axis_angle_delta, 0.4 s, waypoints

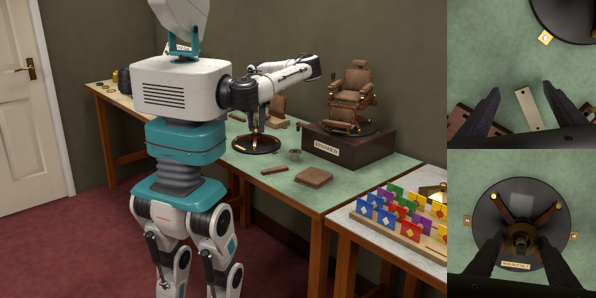R 462 -83 82, 0 0 -100, -41 -91 0, 61. L 537 128 58, 0 0 -100, -93 -36 0, 76. Base. Camera -1134 -848 753, 79 46 -40, 49 -87 -4

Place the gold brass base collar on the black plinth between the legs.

right position: 0.0 0.0 -0.4; gripper: 5.1
left position: 0.0 0.0 0.0; rotation: 0.50 -0.85 0.15 0.1
